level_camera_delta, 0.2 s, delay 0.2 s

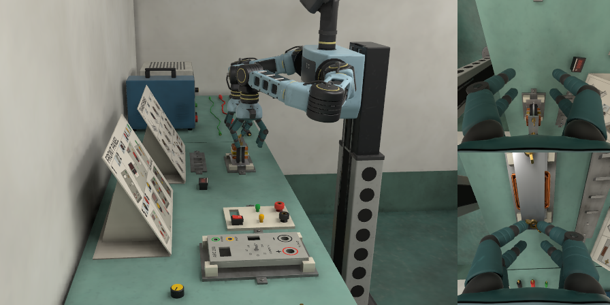R 41 523 1849, 0 100 0, -100 0 -5, 12, tips 21 -16 129, 19 13 131, -19 20 131, -19 -20 131. L 68 474 1556, 0 100 0, -100 0 -9, 55, tips 19 36 131, 19 -35 131, -19 -35 131, -19 36 131. Base. Camera 635, 0 31 95, 100 -1 0

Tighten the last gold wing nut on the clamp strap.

R505500499500530500488t500502499i500497499m500500500r500500500 L500500500500500500501t500500500i500500500m500500500r500501500 B500500500
